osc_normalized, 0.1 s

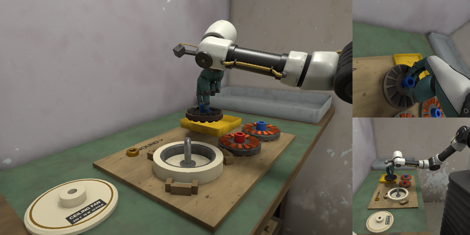R 459 -555 122, 0 1 -100, 50 -87 -1, 21, tips 15 28 124, 25 65 126, 6 64 125, -10 43 56, -22 42 51. Base. Camera 231 122 295, 42 -86 -29, -90 -43 -3

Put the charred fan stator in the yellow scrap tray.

[0.018, -0.125, -0.028, 0.000, 0.000, 0.000, 0.87, 0.006, -0.003, 0.005, 0.000, -0.006, 0.000, 0.000, 0.000, 0.000, 0.000, 0.000, 0.000, 0.000, 0.000, 0.000, 0.000, 0.000, 0.000]
